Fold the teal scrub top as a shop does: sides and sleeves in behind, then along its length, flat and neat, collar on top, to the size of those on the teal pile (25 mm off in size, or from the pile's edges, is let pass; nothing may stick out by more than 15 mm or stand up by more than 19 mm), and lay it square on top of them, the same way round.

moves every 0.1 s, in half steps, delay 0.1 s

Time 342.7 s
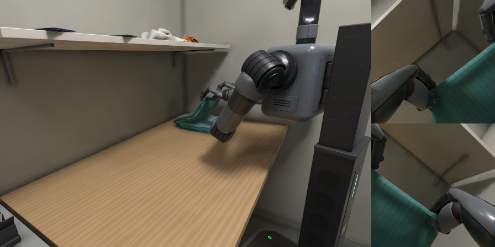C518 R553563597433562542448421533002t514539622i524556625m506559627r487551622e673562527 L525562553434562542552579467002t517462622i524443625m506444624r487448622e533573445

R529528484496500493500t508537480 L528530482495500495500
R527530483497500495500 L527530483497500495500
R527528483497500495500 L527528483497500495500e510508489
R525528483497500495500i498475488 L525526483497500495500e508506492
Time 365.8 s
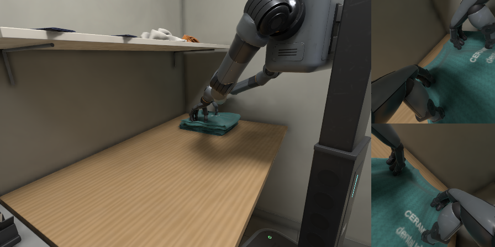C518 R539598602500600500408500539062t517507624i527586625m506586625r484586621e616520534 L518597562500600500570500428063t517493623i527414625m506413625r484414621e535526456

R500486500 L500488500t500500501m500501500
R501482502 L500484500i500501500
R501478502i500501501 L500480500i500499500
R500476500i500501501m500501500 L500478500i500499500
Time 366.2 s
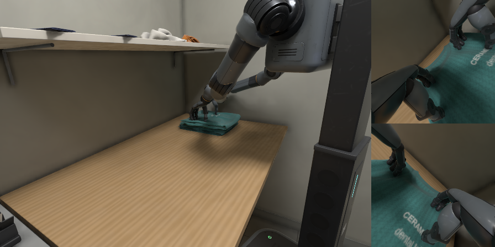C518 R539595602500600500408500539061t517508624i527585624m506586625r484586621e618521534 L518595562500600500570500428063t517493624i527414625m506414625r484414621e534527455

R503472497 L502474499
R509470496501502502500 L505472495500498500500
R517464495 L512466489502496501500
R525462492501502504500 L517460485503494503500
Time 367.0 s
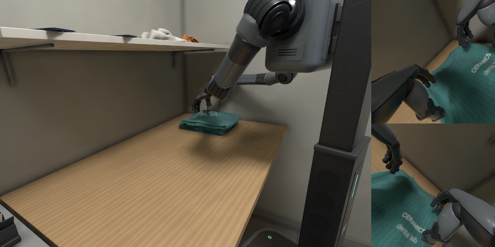C518 R546581600496600502409496542062t517508624i527586625m506587625r484586621e634528531 L522580558497600503574505433063t517493624i527414625m506414625r484414621e532530449

R533468483502504508500 L528468480505494505500
R534470481504504507500 L528472480504494507500
R534472481504504509500 L530474480504494509500
R533476483503504510500 L530478480506496507500
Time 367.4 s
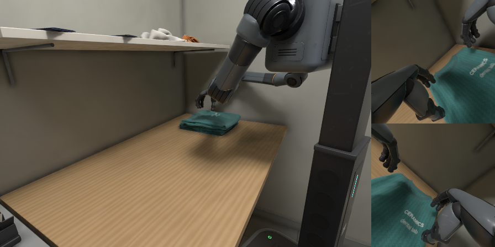C518 R553574596491599505411490545062t517508624i527586625m506587625r484586621e645532526 L528573554492599507576511436063t517493624i527414625m506414625r484414621e532533445

R529482486502502508500 L525480483506496507500
R522486488503502505500 L517486487503496505500
R513492493 L511492493
hold
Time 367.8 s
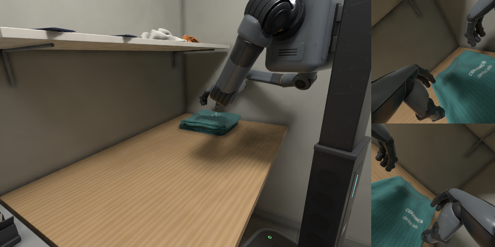C518 R559569593485599508413483546062t517508624i527586625m506587625r484586621e653534521 L533569550487599511578517440063t517493624i527414625m506414625r484414621e533535443

L500500500
hold
hold
hold
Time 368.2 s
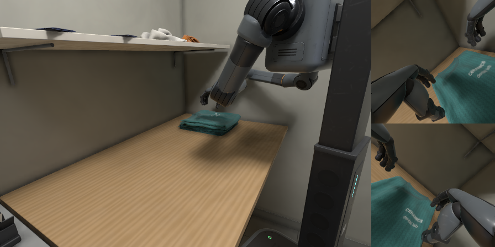C518 R559569592485599508413483546062t517508624i527586625m506587625r484586621e654535521 L534569550487599511578517440063t517493624i527414625m506414625r484414621e534535443

R492506502 L495506503500502500500
R486512508498498499500 L486512508498504499500
R480516511497496497500 L478516512497504497500
R478518512498496494500 L477518514497504497500
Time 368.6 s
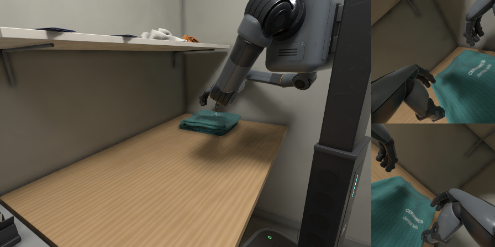C518 R558571593486599507412484546062t517508624i527586625m506587625r484586621e652534522 L532570551487599510577516438063t517493624i527414625m506414625r484414621e533535443

R476520512498498494500 L477520514497504495500
R476522512497498495500 L477522514497504495500
R474526513497496495500 L475526515497506495500
R473526515498496494500 L473526517497506497500
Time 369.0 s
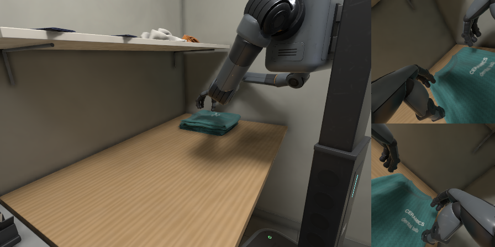C518 R553576596490599504411489544062t517508624i527586625m506587625r484586621e645533526 L527575554491599507575511435063t517493624i527414625m506414625r484414621e532533445

R473528515498496494500 L473528515497506495500
R472530513498496494500 L475530515497506495500
R474532513498498494500 L475530515497504495500
R472534513498498494500 L479532514497504495500
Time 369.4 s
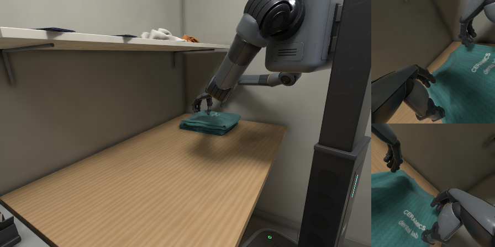C518 R547582599494600502409494541062t517508624i527586625m506587625r484586621e637530530 L521582557495600504573507432063t517493624i527414625m506414625r484414621e531531447

R473536515498498494500 L479534514497506495500
R473536515498498494500 L479534514497504495500
R476534512498498494500 L483532513497504497500
R484532508499498496500 L488530509498502499500
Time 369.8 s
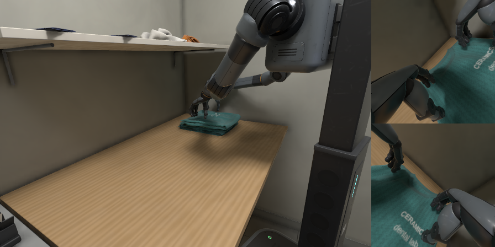C518 R541590603499600500408499540062t517508624i527586625m506587625r484586621e626524533 L517589560499600501571501429063t517493624i527414625m506414625r484414621e532528452

R490528503 L495526503499502498500
R498522501 L500520500
R500518500 L499518498500500500500
R499514498 L499516498
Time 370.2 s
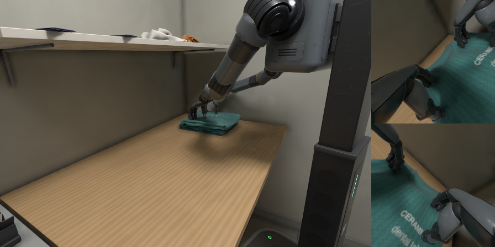C518 R539596603500600500408500539062t517508624i527586625m506587625r484586621e618520535 L516595561500600500570500428063t517493624i527414625m506414625r484414621e533527454

R500512500 L500512500
R502510499499500498500 L502508499
R500506500t500499500 L500506500
R500504500 L500506500
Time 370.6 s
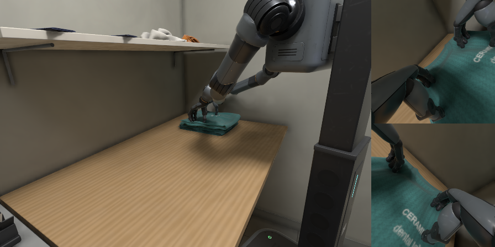C518 R539598603500600500408501539062t517508624i527586625m506587625r484586621e616519535 L516597561500600500570500428063t517493624i527414625m506414625r484414621e534527455

R500504500m500499500 L500504500
L500504500
R499504498 L501504502
R499504496 L503502503i500501500m500499500
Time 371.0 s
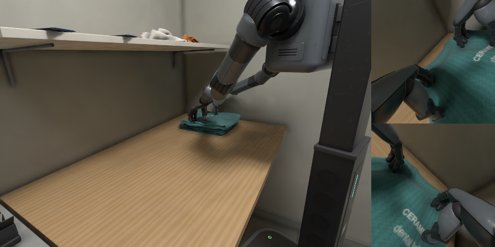C518 R539598603500600500408500539062t517507624i527586625m506586625r484586621e615518535 L516598561500600500570500428063t517493624i527414625m506414625r484414621e535527456

L503502505
R499504496m500500499 L504502507e498494509
R498504494 L506500509e496492509
L504500507e496492507
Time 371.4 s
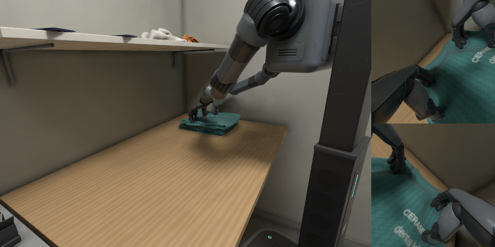C518 R539598603500600500408500539062t517507624i527586625m506586624r484586621e616519535 L517598563500600500570500428063t517493624i527414625m506413624r484414621e535526457

R499502496 Le498492507
R499502496i500500499 L501500504
hold
Rm500500501
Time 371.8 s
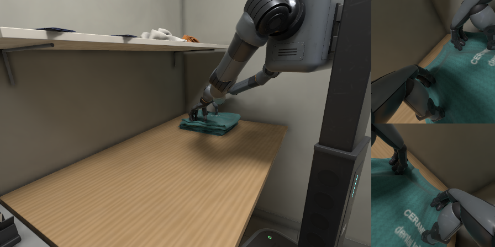C518 R539598602500600500408500539062t517507624i527586624m506586624r484586621e616519535 L517598563500600500570500428063t517493624i527414625m506413624r484414621e535524458

Li500499500
hold
Ri500500501 Lm500501500
Lt500500499
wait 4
Lt500499501
hold
L498502499m500500501
R497502497 L497502497
R497502495 L496500493
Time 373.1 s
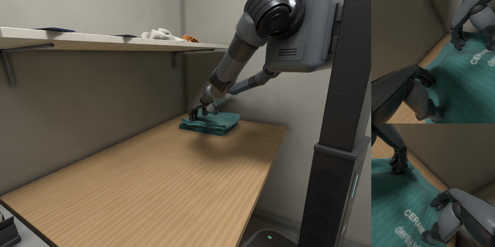C518 R539598602500600500408500539062t517507624i527586625m506586625r484586621e616519535 L517598563500600500570500428062t516493624i527414625m506414625r484414621e535524458

R497502495 L494500491
R497502495 L494502491m500500499
R496502493 L494502493
L494502493
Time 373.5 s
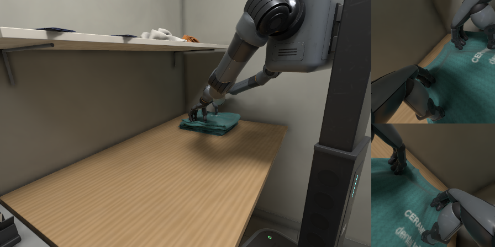C518 R538598602500600500408500539063t517507624i527586625m506586625r484586621e616520534 L517597562500600500570500428062t517492624i527414625m506414625r484414621e533525456

R498502494 L494502491
L496502493
R499504496 L497500495t500501500
hold
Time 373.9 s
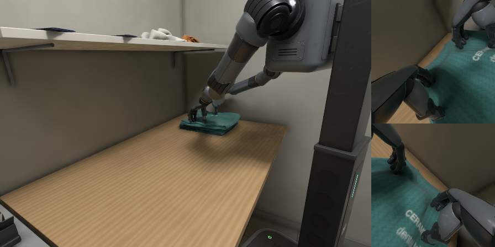C518 R538598601500600500408500539063t517507624i527586625m506586625r484586621e617520534 L516598561500600500570500428062t517492624i527414625m506414624r484414621e532526455

R497502497 L498502499
Rt501500501
Lt499501500
R499502498
Rt501501500
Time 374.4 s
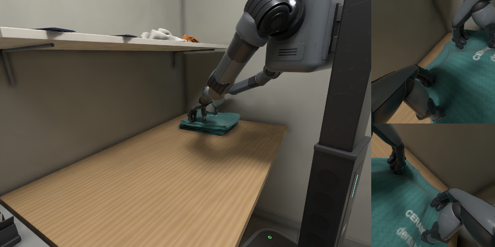C518 R538598601500600500408500539063t517507624i527586625m506586625r484586621e616520534 L515598560500600500570500428062t518492624i527414625m506414624r484414621e532526455

Ri500501499
Lt498501499
Rt501500499
Ri500501500m500501500
Lt499501500
hold
Lm500500501
hold
Ri500500501
Rt500500501
Ri500499501
Lt500500501
hold
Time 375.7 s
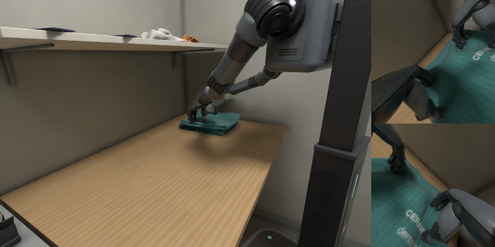C518 R538598601500600500408500539063t517507624i527586625m506587625r484586621e617520534 L515598560500600500570500428063t516493623i527414625m506414625r484414621e532526455

Lm500500499
Rt500498500i500502500
Rt500507500i500497500m500498500r500495500 L500502500i500502500m500501500r500503500
Rt501516499i499492500m500495500 L501502502t500493500i500505500m500503500r501506500
Rt501525497i499487499m500492499 L502500506t501484499i499509500m500505500
Ri499487498m500491499r500495500 L503500505t501481498i499511499m500506499
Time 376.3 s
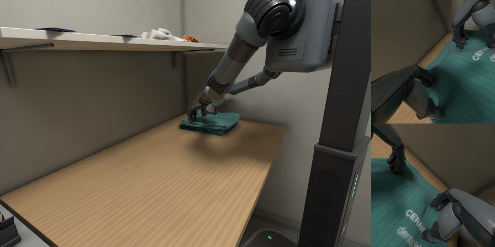C518 R538598601500600500408500539056t517512624i527584625m506585624r484583621e617520534 L515598560500600500570500428061t517492624i527415625m506415625r484416621e532526455

Rt501512497i499490498m500490499r501491500 L503500505t501487498m500507499r500505500
Rt500502499m500491500r501488500 Li499507500m500508500r501509500
R500500500t500497501i500497500r501490500 Lt500499500m500507500r501510500
R500496500t499495502i500499501r501493500 L501496502t499502500i500502500r501508500
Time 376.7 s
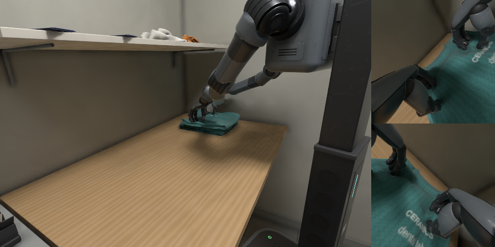C518 R538598601501600500408501539025t518531621i526571623m506574624r485574621e616520534 L516597561500600500570500428035t518475623i526426624m506422624r485423621e533525456

R502492499t499495502 L500492500i500502500m500504500r501506500
R502490499m500498501r500497500 L500490500t500502500
R500484500i500499500r500497500 L502488499e487498497
R500480500m500498500r500497500 L500484500t500501501r500502500
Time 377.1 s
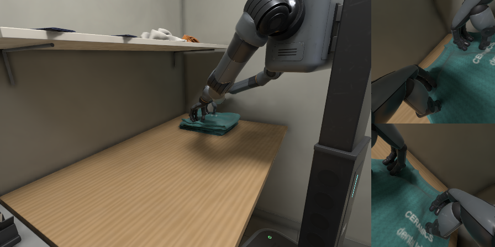C518 R538597600501600500408501539028t517526623i526571624m506571624r486567621e618521534 L516596562500600500570500428033t517477623i526429624m506428624r486432621e532526456

R500478500t500498500m500501500r500501500 L500480500
R500478500t500492500i501506500m500507500r499511500 L500478500t500505500i500495500m500495500r499491500
R502474499t500487500i501511500m500512500r499515500 L501474498t500510500i501489500m500490500r499488500
R506470498501500502500t500484500i501515500m500515500r498518500 L505472497500498500500t500514500i501486500m500486500r498483500
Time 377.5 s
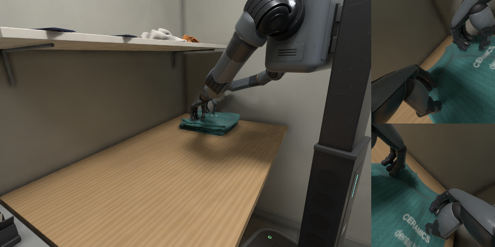C518 R538593601501600500408501539032t517523623i526571624m506571625r486568621e620522534 L516592562500600500570500428035t517479623i526428624m506428624r486432621e530525455

R516466498501502504500 L514468492502496501500r499487500
R525464493501504504500 L521464486503494503500r499492500
R533460491501504504500e548524485 L527460483503494505500i500498500
R534460489502504506500r500501500 L530460482503492505500
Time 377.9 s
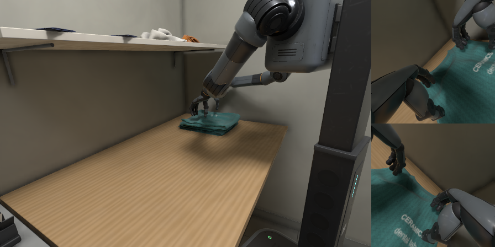C518 R541586600499600501409499541061t517508623i527586625m506586625r484585621e628525533 L519585560499600501572502430061t517492623i527415625m506414624r484414621e528527452

R536462488502504506500 L530464482503492505500
R536466487502504506500 L528466482503494505500
R535468485502504508500 L530468482503494505500
R535470485504504509500 L530472480506494507500
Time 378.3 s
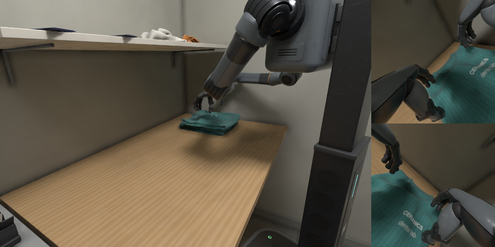C518 R548577597495600503410494543063t517507623i527586624m506586625r484586621e639530529 L525577556495600505575507434063t517493623i527414625m506414624r484414621e528530448

R535474483504504509500 L530474480506496507500
R535476483504504507500 L528476480504496507500
R529480486504502507500 L524480481504496507500
R524484490502502506500 L521484486506496507500e500504494
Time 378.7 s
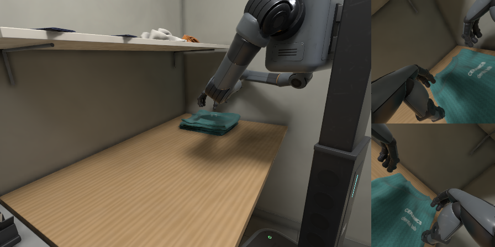C518 R556571594488599507412486546063t517507623i527586624m506586625r484586621e650533524 L531571552489599509577514438063t517493623i527414625m506414624r484414621e529532445

R517490494501502504500 L514490490
hold
R499500498
hold
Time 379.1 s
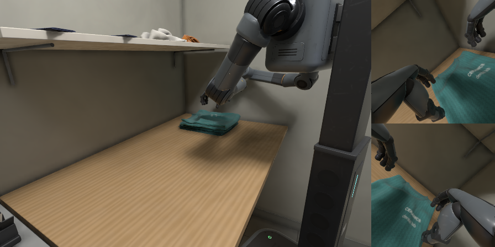C518 R559569592485599508413483546063t517507623i527586624m506586625r484586621e654534521 L534569549486598511578518440063t517493623i527414625m506414624r484414621e529533443

hold
hold
R500502500 L500502500
R500512500e500512500 L500512500e501512502
R500528500e500530500 L500528500e501530502
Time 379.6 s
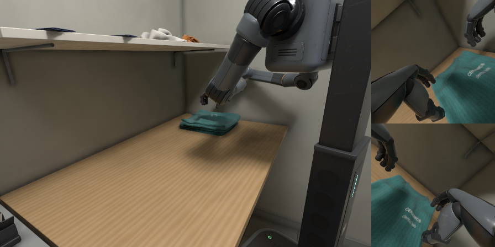C518 R559569592485599508413483546063t517507623i527586624m506586625r484586621e654534521 L534569550486598511578517440063t517493623i527414625m506414624r484414621e529533443

R500544500e500542500 L500544500e500542500
R500552500e499544498 L500552500e502544499
R500550500e499542498 L500550500e502542499
R500542500e500540500 L500542500e500540500
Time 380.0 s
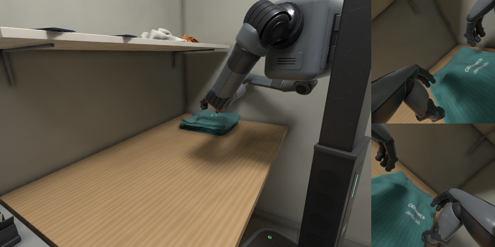C518 R559578592485599508413483546063t517507623i527586624m506586625r484586621e654542521 L534578550486598511578517440063t517493623i527414625m506414624r484414621e530541443

R500536500e501540502 L500536500e498540501
R500528500e501540504 L499528498e499540502
R500514500e501524502 Le499526502
L500502500
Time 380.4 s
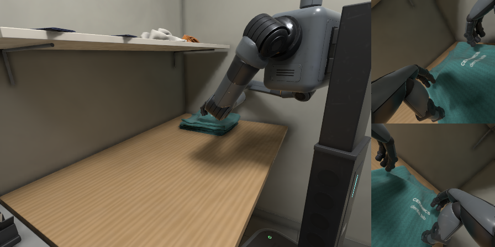C518 R559586592485599508413483546063t517507623i527586624m506586625r484586621e654551521 L534586550486598511578517440063t517493623i527414625m506414624r484414621e529549443

hold
hold
hold
R493500512499502498500 L485502500498496499500
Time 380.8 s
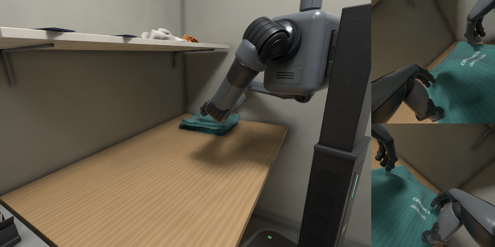C518 R559586592485599508413483546063t517507623i527586624m506586625r484586621e654552522 L534586550486598511578518440063t517493623i527414625m506414624r484414621e529550444

R486500526500504494500 L469502500497494497500
R480500536500506492500 L457500501497492495500
R478502541502508491500 L449500501497490495500
R474502544502508491500 L444502500496490493500
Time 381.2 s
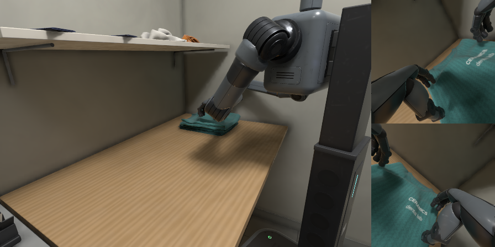C518 R557587597489599508414486549063t517507623i527586624m506586625r484586621e650550525 L528586550488599509580515442063t517493623i527414625m506414624r484414621e528550444

R473502546501508489500 L442502501494490493500
R471502549501510489500 L440502501494488493500e478482510
R472504551501510489500 L440504501496488493500e465474509
R473506548501510489500 L444506500496488493500e471478508
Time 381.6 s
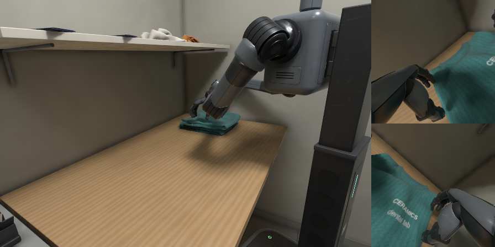C518 R551587607497600509416492554063t517507623i527586624m506586625r484586621e639545532 L516587550493600504585508449063t517493623i527414625m506414624r484414621e525547445

R476504543502508491500 L448508497496490493500e483486506
R480506536502508491500 L454508499497492495500
R484506533502506493500 L461506500497492497500
R488508524503504495500 L473508501499494496500
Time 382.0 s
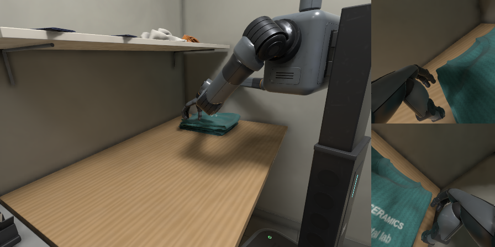C518 R547589617505599509420498560063t517507623i527586624m506586625r484586621e628537538 L505589550498600501589502455063t517493623i527414625m506414624r484414621e521543447

R492508517 L483512498
R498510509499502498500 L491512498500498500500
R501512504 L498514499
R502518501 L502518499
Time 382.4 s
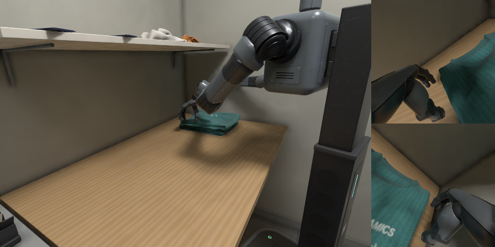C518 R545591621508599509421500562063t517507623i527586624m506586625r484586621e622533540 L501591550500600500591500458063t517493623i527414625m506414624r484414621e520543447

R502522501 L502522499
R501524502 L500524500
R500524500 L500524500
R500522500 L500524500
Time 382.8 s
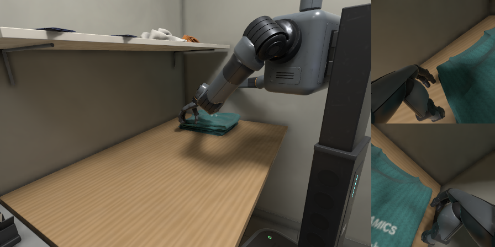C518 R545595622508599509421501562063t517507623i527586624m506586625r484586621e621532540 L501595550500600500591500458063t517493623i527414625m506414624r484414621e522543448

R500520500 L502522499
R500518500 L502518499
R502516499 L499514498
R500510500
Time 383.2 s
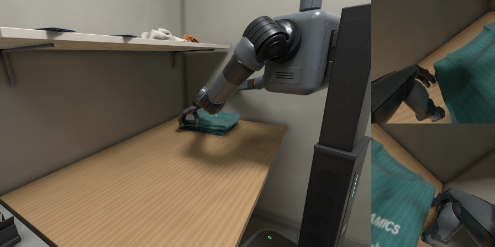C518 R545600622508599509421501562063t517507623i527586624m506586625r484586621e619531540 L501600550500600500591500458063t517493623i527414625m506414624r484414621e523544448

L500502500
L500500500
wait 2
R499500498 L501500502
R499500496 L501500504
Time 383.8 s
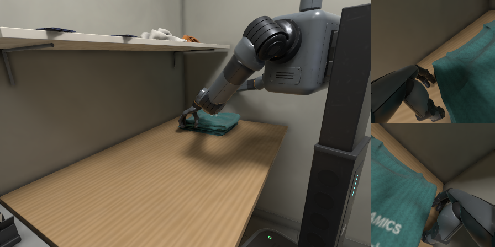C518 R545601622508599509421501562063t517507623i527586624m506586625r484586621e618531540 L501601550500600500591500458063t517493623i527414625m506414624r484414621e523544448

R496500493 L504500507
R496500493 L506498509
R496498491 L509498510
R496500491 L506500509
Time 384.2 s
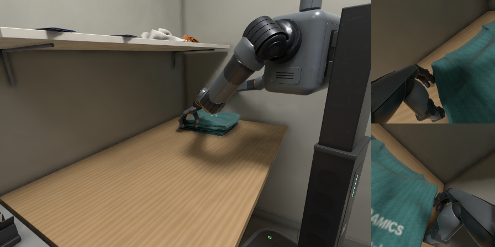C518 R545601621508599510421500562063t517507623i527586624m506586625r484586621e618532540 L501601551500600500591500458063t517493623i527414625m506414624r484414621e524544450

R496500491 L506500509
R493498489 L507500511
R493500489 L507500511
R496500493 L506500509
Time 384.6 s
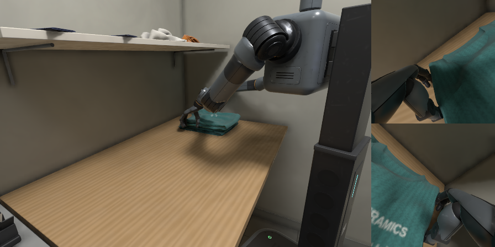C518 R543601619508599510421501562063t517507623i527586624m506586625r484586621e619533539 L503601553500600500591500458063t517493623i527414625m506414624r484414621e526543452

R497500495 L504500507
R497500495 L503500505
hold
L503500503
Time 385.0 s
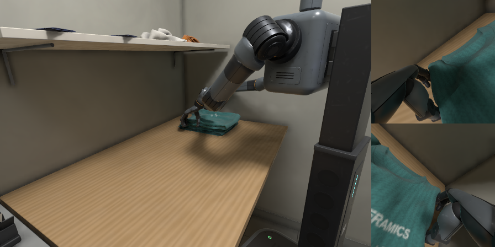C518 R543601618508599510421500562063t517507623i527586624m506586625r484586621e619534538 L504601555500600500591500458063t517493623i527414625m506414624r484414621e527542453

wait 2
R501502502 L500500500
R503502505i500500501 L498500494
R508502508 L495500489
R511500512 L495500487
